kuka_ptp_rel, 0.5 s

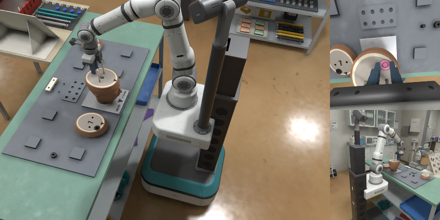R joints -12 8 113 0 59 11, 481 86 192, 0 0 -100, 1 -100 0, 21. Torso joints 415. Base. Camera -98 1051 1293, 14 -59 -79, -96 -26 3

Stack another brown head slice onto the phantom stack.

PTP_REL {A1 -7.65, A2 0.68, A3 -4.73, A4 -6.61, A5 5.81, A6 8.18}
GRIP(62.3)
